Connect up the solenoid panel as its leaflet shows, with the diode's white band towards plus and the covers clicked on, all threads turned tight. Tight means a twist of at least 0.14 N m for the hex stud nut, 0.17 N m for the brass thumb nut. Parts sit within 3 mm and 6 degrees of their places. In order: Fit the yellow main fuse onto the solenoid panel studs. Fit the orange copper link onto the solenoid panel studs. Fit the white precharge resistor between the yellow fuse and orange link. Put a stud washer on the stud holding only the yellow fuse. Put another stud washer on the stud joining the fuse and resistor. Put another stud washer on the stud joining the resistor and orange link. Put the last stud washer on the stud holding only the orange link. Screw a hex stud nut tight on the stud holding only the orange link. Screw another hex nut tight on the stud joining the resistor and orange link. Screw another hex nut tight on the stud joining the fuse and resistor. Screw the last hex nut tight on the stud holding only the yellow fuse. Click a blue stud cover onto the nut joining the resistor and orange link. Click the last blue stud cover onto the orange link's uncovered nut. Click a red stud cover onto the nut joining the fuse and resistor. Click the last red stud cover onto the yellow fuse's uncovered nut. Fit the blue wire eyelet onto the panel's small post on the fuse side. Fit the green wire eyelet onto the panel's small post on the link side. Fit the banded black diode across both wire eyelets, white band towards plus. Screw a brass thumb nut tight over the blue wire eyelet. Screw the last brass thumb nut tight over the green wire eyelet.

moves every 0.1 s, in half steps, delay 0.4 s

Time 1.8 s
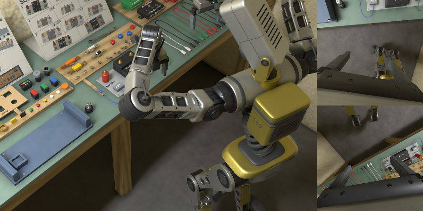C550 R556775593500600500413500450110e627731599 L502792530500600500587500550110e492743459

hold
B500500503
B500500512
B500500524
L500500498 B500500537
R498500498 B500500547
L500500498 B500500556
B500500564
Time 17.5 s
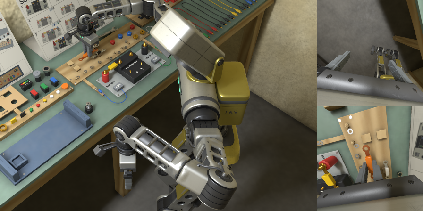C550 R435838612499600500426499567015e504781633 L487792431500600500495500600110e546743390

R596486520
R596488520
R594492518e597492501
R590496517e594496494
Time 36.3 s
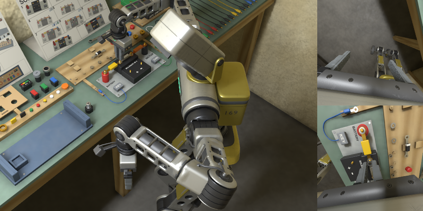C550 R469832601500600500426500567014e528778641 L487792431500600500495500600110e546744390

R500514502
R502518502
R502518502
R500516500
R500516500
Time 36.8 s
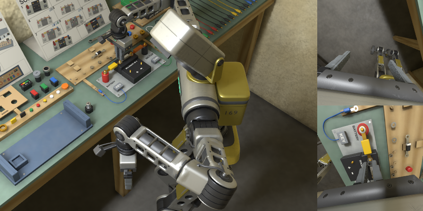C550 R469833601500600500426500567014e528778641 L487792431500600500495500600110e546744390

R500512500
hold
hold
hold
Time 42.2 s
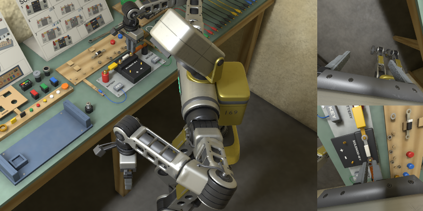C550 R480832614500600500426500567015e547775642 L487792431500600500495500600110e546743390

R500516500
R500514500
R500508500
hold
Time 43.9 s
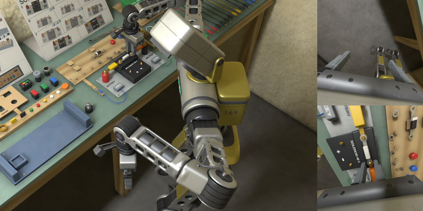C550 R480836614500600500426500567022e547775642 L487792431500600500495500600110e546743390

R407540490
R422542492
R440534493e447506482
R463520496
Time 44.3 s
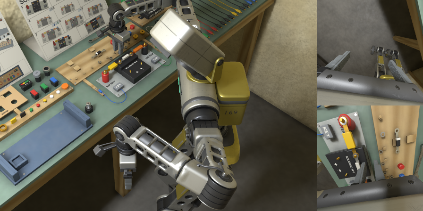C550 R463834612501600500426501567022e529777641 L487792431500600500495500600110e546743390

R484506498
hold
hold
hold
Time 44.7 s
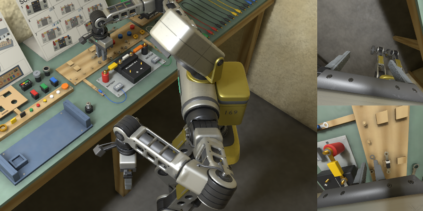C550 R446843610501600500426501567022e513780637 L486792431500600500495500600110e546743390

hold
R500512502
R500522502
R500524500
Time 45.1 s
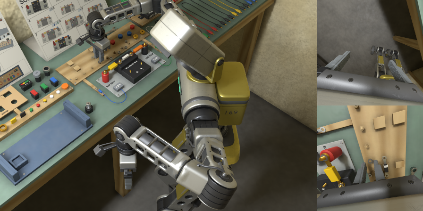C550 R444843609500600500426500567022e511780636 L487792431500600500495500600110e546743390

R502520498
hold
R500502500
hold
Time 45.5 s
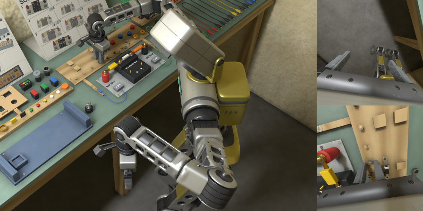C550 R444846610500600500426500567022e511781636 L487792431500600500495500600110e546743390

hold
R500500500500502500478
hold
hold
hold
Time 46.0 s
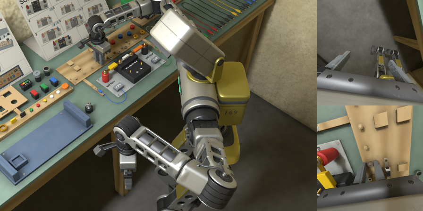C550 R444848609500600500426500567022e511782636 L487792431500600500495500600110e546743390

R500498500
R500482500
R505462503
R534458513
R565462527
R580468534
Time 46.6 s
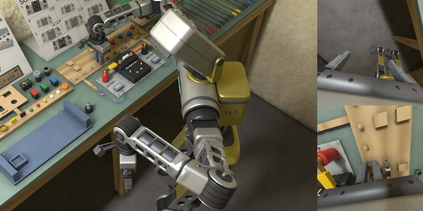C550 R444848609500600500426500568015e511782636 L487792431500600500495500600110e546743390

R584472534
R586472533
R586474535
R586482535
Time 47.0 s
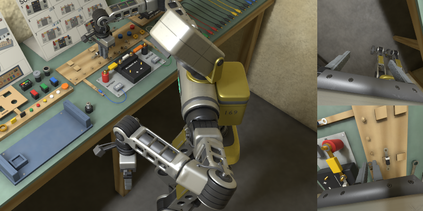C550 R452840612500600500426500568015e519779639 L487792431500600500495500600110e546743390

R586490535e600492495
R586496535e595494485
R582500534e590492480
R565500527e574494481
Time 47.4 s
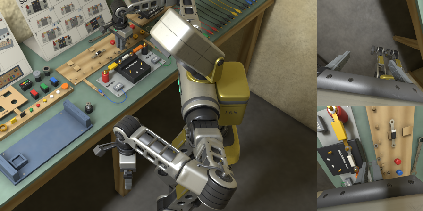C550 R470834620500600500426500568015e539776642 L487792431500600500495500600110e546743390

R545500517
R522500509
hold
hold
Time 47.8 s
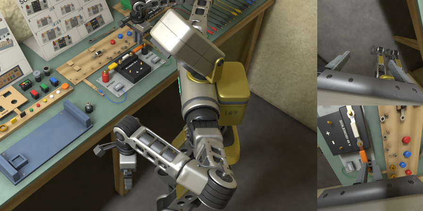C550 R489832628500600500426500568015e561774639 L487792431500600500495500600110e546744390

R500510502
R500520502
R500520500
R500518500
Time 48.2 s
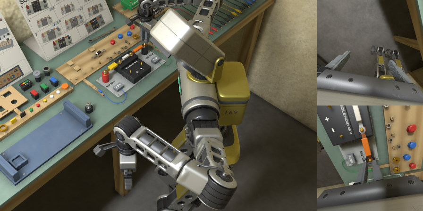C550 R495832630500600500426500568015e567773637 L487792431500600500495500600110e546743390

R500516500
R500514500
R500508500
hold
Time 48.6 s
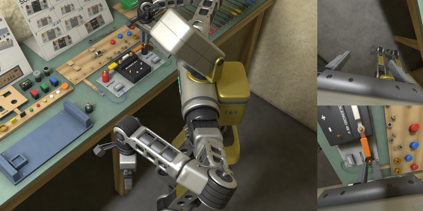C550 R495835630500600500426500568015e567773637 L487792431500600500495500600110e546743390

hold
R500502500500498500510
R500502500500498500506
hold
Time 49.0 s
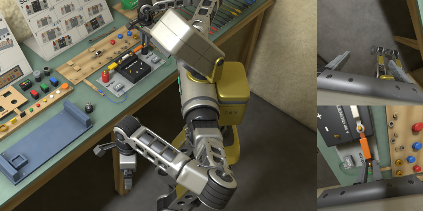C550 R496838630500600500426500568015e567773637 L487792431500600500495500600110e546743390

hold
R500490500
R500474500
R479472507500516500500
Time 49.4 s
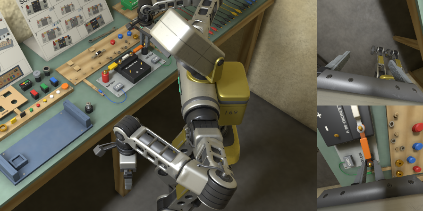C550 R496839630500600500426500567021e567773637 L487792431500600500495500600110e546743390

R440482517500542500500
R417506523500558500500
R417536523500560500500
R430548521500550500500
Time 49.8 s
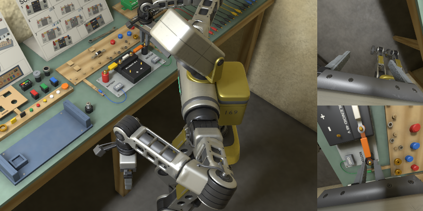C550 R495835631500600500427500568021e567773637 L487792431500600500495500600110e546743390

R450544516500536500500
R471528508500522502500
R490512503
hold
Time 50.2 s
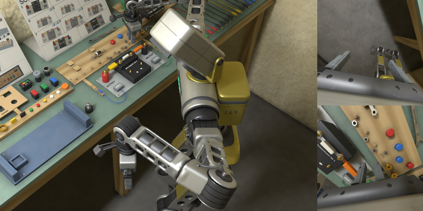C550 R478839635500600500460500592021e552774641 L487792431500600500495500600110e546743390

hold
R500500500
R500508500500502500500
R500522500500504500500
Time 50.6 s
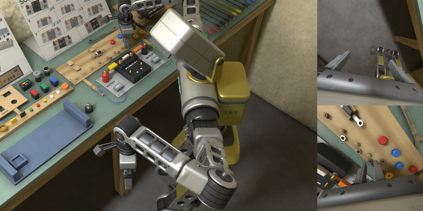C550 R473844637500600500473500596021e544775642 L487792431500600500495500600110e546743390

R500530500
R500526500
R500516500
R500506500
R500502500
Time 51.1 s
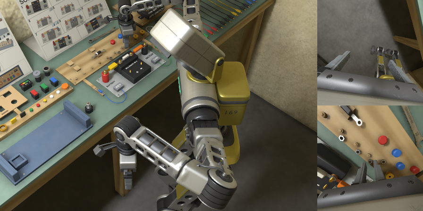C550 R473846637500600500474500597021e543775642 L487792431500600500495500600110e546743390

hold
hold
R500500500500502500479
hold
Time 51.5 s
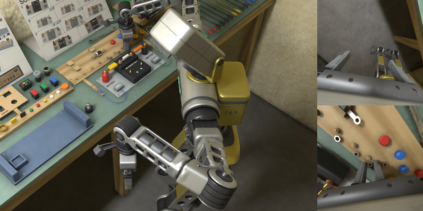C550 R473850637500600500475500597021e543775642 L487792431500600500495500600110e546743390

hold
hold
R500490500
R500470500
R506460497500478500500e514502502
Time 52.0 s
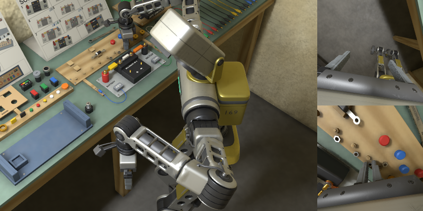C550 R473850637500600500475500597012e543775642 L487792431500600500495500600110e546743390

R515460494500438500500e522504499
R523466494500412500500e528500498
R527470492500402500500e530496497
R529472492502400500500e530496495
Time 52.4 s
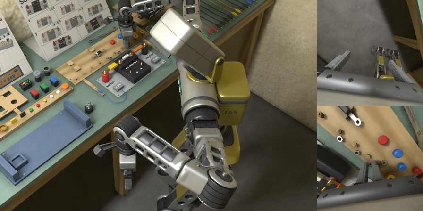C550 R473846637500600500473500596012e543775642 L487792431500600500495500600110e546743390

R529474492502400500500e530498495
R527476492500400500500e530500495
R527476492500400500500
R527482492500400498500
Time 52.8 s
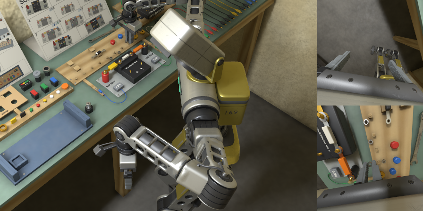C550 R478838635499600500420500560012e549775642 L487792431500600500495500600110e546743390

R527490492500400498500
R527496492500400500500e529502493
R527498492500400500500e531504493
R527500492500400500500e527500492
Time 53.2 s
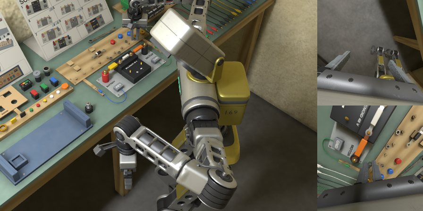C550 R484833633499600500401499488012e556775641 L487792431500600500495500600110e546743390

R527500492500400500500e527500492
R523500494500414500500
R516500496500436500500
R510500497500460500500
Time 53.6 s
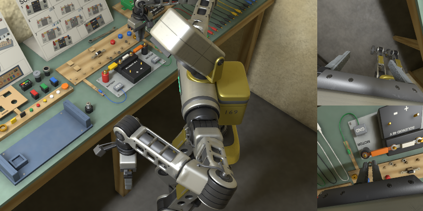C550 R490832632500600500436500423012e562774639 L487792431500600500495500600110e546743390

R504500499500482500500
hold
R500500500
hold
